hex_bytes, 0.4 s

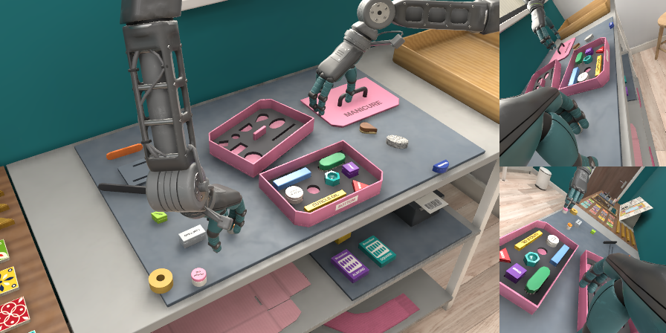R 201 673 1042, 0 100 0, -85 0 -53, 73, tips 15 3 124, 24 91 126, 6 91 125, -10 40 66. L -44 713 655, 0 100 0, -48 -1 -88, 42, tips 15 -19 124, 24 -75 125, 6 -76 126, -10 -40 66. Base. Camera 1560, 0 64 77, 100 0 0

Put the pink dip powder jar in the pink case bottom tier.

8008008008008008003C3800800800800800800800800800800800800703AAA86E80F802A9A906800800800800800800800800800800800800800800800
